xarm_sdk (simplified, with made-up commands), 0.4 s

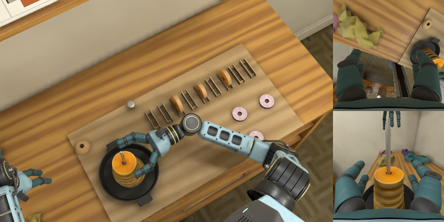R 476 -71 169, 36 93 0, 93 -36 0, 99, tips 19 -58 131, 19 58 131, -19 56 132, -19 -56 132. L 596 204 293, 0 0 -100, 0 -100 0, 112, tips 19 66 131, 19 -66 131, -19 -66 131, -19 66 131. Base. Camera 145 127 1408, 25 -29 -92, -78 -62 -2
right.set_servo_cartesian([476.1, -71.3, 169.1, 159.8, -89.9, 88.9])
right.set_gripper_position(755)
right.move_thumb(18.6, -57.9, 130.9)
right.move_index(18.6, 57.5, 131.4)
right.move_middle(-18.6, 56.1, 131.7)
right.move_ring(-18.6, -56.1, 131.8)
left.set_servo_cartesian([596.4, 203.6, 292.8, 180.0, 0.2, 0.1])
left.set_gripper_position(850)
left.move_thumb(18.6, 66.1, 131.0)
left.move_index(18.6, -66.1, 131.0)
left.move_middle(-18.6, -66.1, 131.0)
left.move_ring(-18.6, 66.1, 131.0)
base.move(0.0, 0.0, 0.0)

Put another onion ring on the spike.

right.set_servo_cartesian([447.7, -136.4, 184.6, 189.4, -89.0, 58.7])
right.set_gripper_position(759)
right.move_thumb(18.6, -58.1, 130.9)
right.move_index(18.6, 57.9, 131.3)
right.move_middle(-18.6, 58.2, 131.2)
right.move_ring(-18.6, -58.3, 131.2)
left.set_servo_cartesian([596.4, 203.4, 292.9, 180.0, 0.1, 0.1])
